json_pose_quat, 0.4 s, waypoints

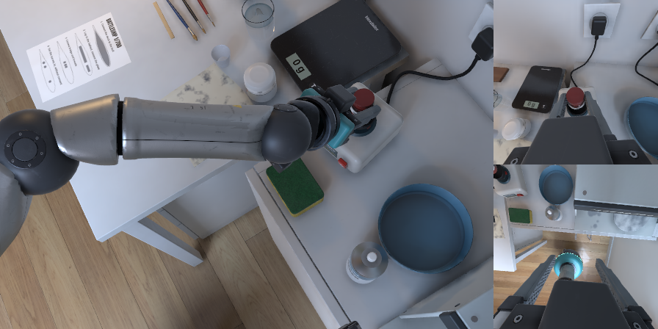R 459 -52 1107, 0 0 -100, 0 -100 0, 80. L 682 251 934, 69 17 -70, 23 -97 -1, 35. Camera 437 20 1602, 6 34 -94, 86 -50 -12
{"right": {"position": [0.459, -0.052, 1.107], "rotation": [0.000, -1.000, 0.001, 0.000], "gripper": 0.080}, "left": {"position": [0.682, 0.251, 0.934], "rotation": [0.048, -0.916, -0.103, -0.384], "gripper": 0.035}}

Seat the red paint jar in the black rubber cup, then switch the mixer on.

{"left": {"position": [0.682, 0.250, 0.916], "gripper": 0.029}}
